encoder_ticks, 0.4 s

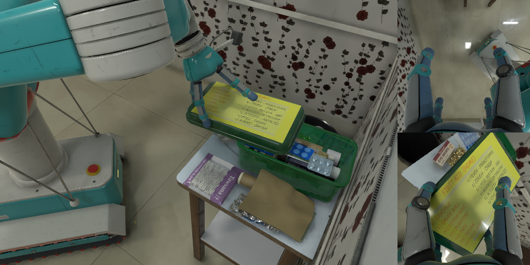R joints 124 56 -101 115 -107 86 38, 558 -213 604, 41 -34 -85, -66 -75 -2, 126, tips 0 -70 123, 81 0 120, 0 70 124, -78 0 121. L joints 132 63 -65 112 -56 103 -5, 409 147 812, 0 0 -100, 0 -100 0, 126, tips 0 73 123, 73 0 123, 0 -73 123, -73 0 123. Torso joints 68. Camera 423 -684 1027, 12 67 -73, 98 -19 -2
3454,2690,902,3356,831,3023,2484,126,0,-70,123,81,0,120,0,70,124,-78,0,121,3549,2769,1304,3325,1410,3217,1989,126,0,73,123,73,0,123,0,-73,123,-73,0,123,68

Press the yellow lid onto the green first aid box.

3421,2736,903,3217,825,2950,2307,111,0,-54,126,84,0,118,0,47,128,-76,0,121,3550,2769,1304,3324,1410,3217,1989,126,0,73,123,73,0,123,0,-73,123,-73,0,123,68
